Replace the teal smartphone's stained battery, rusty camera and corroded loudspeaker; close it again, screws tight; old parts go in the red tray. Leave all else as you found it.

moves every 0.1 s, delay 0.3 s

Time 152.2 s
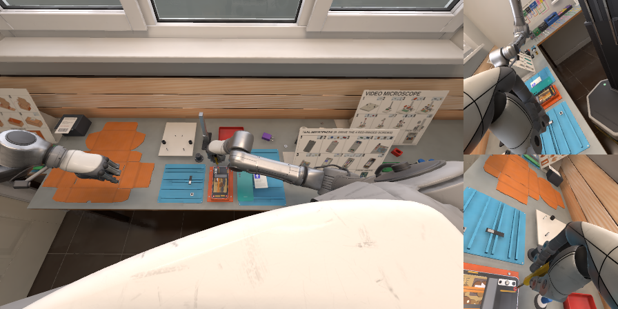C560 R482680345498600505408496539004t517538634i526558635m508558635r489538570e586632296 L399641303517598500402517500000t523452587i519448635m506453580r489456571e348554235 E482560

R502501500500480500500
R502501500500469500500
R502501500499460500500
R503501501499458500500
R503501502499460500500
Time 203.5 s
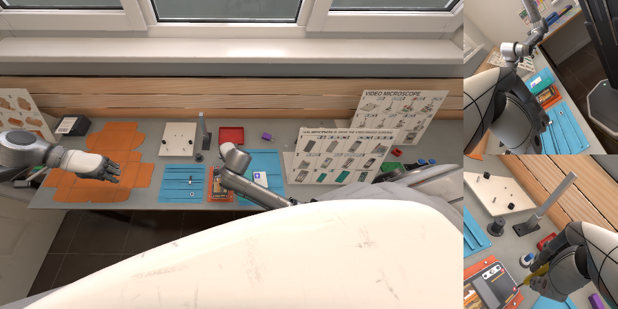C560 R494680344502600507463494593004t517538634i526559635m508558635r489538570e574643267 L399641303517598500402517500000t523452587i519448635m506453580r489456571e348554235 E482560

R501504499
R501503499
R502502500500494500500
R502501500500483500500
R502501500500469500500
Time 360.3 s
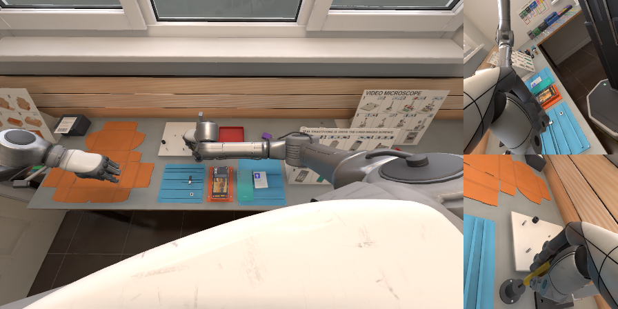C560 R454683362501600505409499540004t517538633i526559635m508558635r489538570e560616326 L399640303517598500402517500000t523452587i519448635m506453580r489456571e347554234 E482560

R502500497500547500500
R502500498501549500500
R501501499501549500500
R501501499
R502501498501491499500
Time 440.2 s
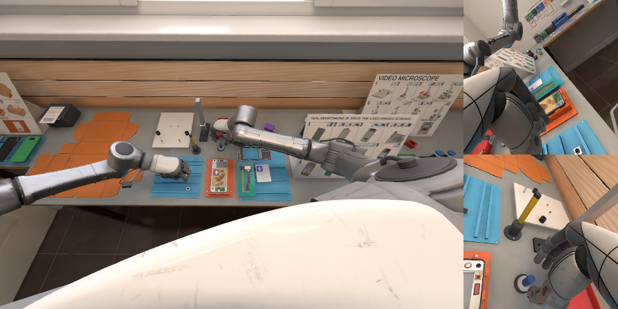C560 R487669365500600499416500554034t515526634i525576635m506576635r489544571e588620313 L454662313531595500405531500000t523452587i519448634m506453580r489456571e362584260 E482560

hold
R501502500
R501505500
R501509500
R501512500
R501514500501501500500
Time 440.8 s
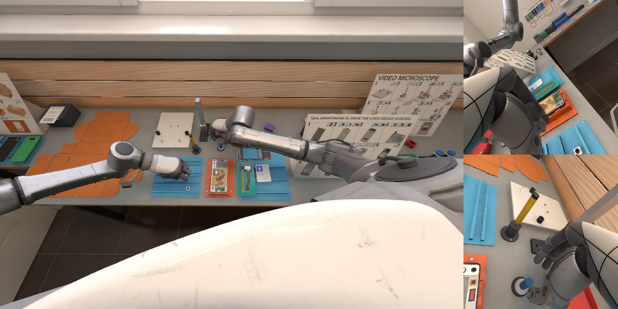C560 R486670365500600500417500555037t514523634i525577636m507577635r489543572e586621313 L453662313531595500405531500000t523452587i519448634m506453580r489456571e362584260 E482560

R501516500
R500514500
R501511500
R501507500
R501504499500500501500
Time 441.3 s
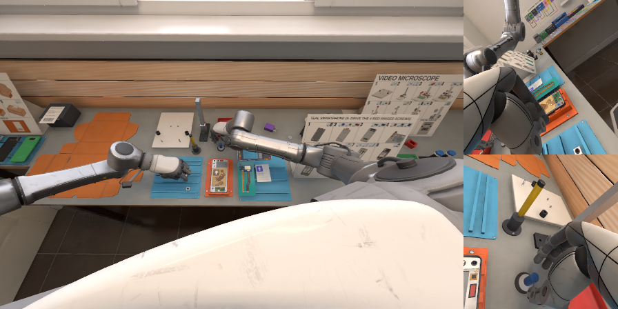C560 R486677366500600501417500556037t514523634i525577636m507577635r489543572e585624310 L453662313531595500405531500000t523452587i519448634m506453580r489456571e362584260 E482560

hold
hold
hold
Rt500503501i500495500m500496500
Rt501504501i500494500m500495500
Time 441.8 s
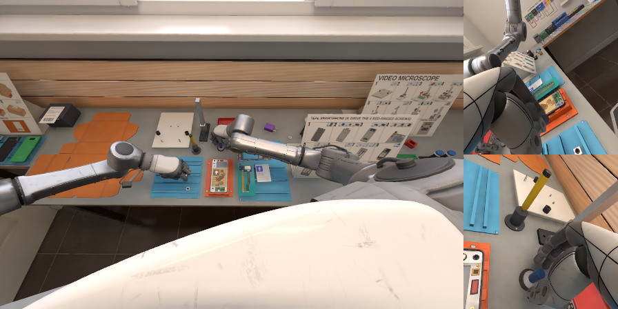C560 R486680366500600501417499556037t514523634i525577636m507577635r489543572e584624309 L453662313531595500405531500000t523452587i519448634m506453580r489456571e362584260 E482560

Rt501505500i500494500m500495500
Rt501506500i500493500m500495500
Rt501506500i500494500m500495500
Ri500493500m500495500
Rt501505500i500493500m500495500
Rt501505500m500495500
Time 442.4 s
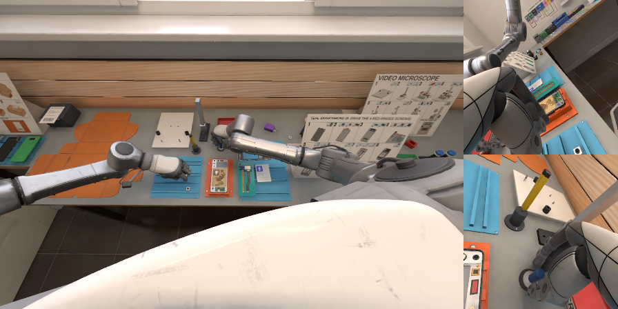C560 R486680366500600501417499556023t515530634i525569636m506570635r489543572e584624309 L453662313531595500405531500000t523452587i519448634m506453580r489456571e362584260 E482560

Rt501505500m500495500
Rt500502499i500497499m500499499
Rt501509497i499493497m500497498r500500498
Rt501515495i498490496m500495497r500500497
Rt501515495r500500497
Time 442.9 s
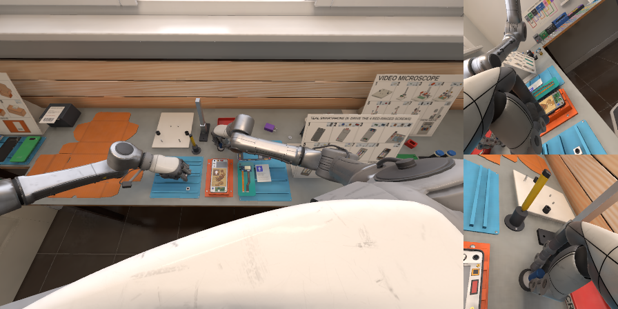C560 R486680366500600501417499556011t516535635i526562636m506563636r489543572e584624309 L453662313531595500405531500000t523452587i519448634m506453580r489456571e362584260 E482560

Rt501517494i498490496m500494497r500500497
Rt501518494i498489496r500500497
Rt501518494m499493497r500500497
Rt501517494r500500497
Rt501517494i497489496r500501497
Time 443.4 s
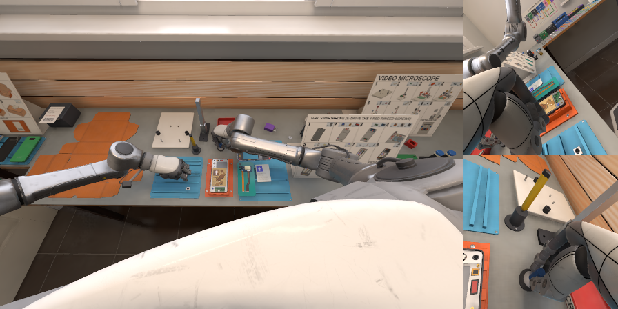C560 R486680366500600501417499556006t517538634i526560635m507561634r489544568e584624309 L453662313531595500405531500000t523452587i519448634m506453580r489456571e362584260 E482560

Rt501517494r500501497
Rr499497502
Rr499498502
Rr500498503
Rr500498502
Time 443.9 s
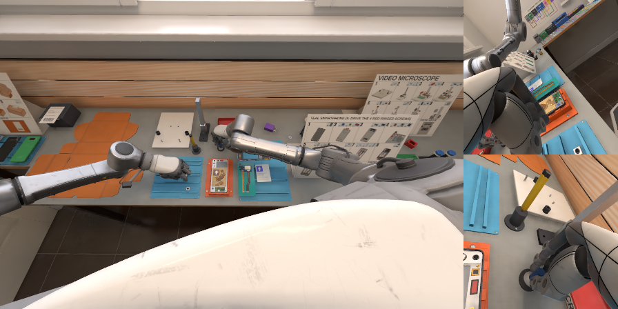C560 R486680366500600501417499556004t517539634i526559635m506560634r489544563e584624309 L453662313531595500405531500000t523452587i519448634m506453580r489456571e362584260 E482560

hold
Rm500495498r500498502
hold
hold
hold
hold
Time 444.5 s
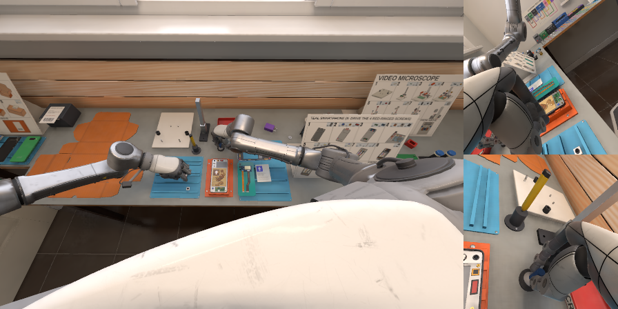C560 R486680366500600501417499556004t517539634i526559635m506560634r489539568e584624309 L453662313531595500405531500000t523452587i519448634m506453580r489456571e362584260 E482560

R500496499 L495498498
R500492499 L488496497
R500486498500501500500 L477493495
R501482495500503500500 L467490493
R501480489500507500500 L457487491
R500481481500512500500 L451486490
R500484472500519500500 L448485490
